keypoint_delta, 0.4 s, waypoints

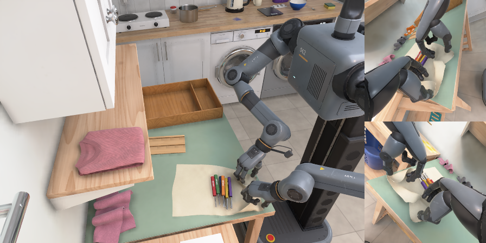R 225 844 647, -4 100 -1, -90 -4 -43, 36, tips 17 21 123, 26 73 125, 6 73 125, -13 40 66. L 237 844 536, -2 100 2, 82 3 -57, 36, tips 17 -20 124, 26 -73 125, 6 -73 124, -13 -40 67. Base. Camera 1699, -3 64 77, 100 5 0

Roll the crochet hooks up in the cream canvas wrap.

R500502500504501501496500498t500500500i500500500m500500500r500500501 L493501503509498497516504491t500500500i500500500m500500500r500500500 B500500500
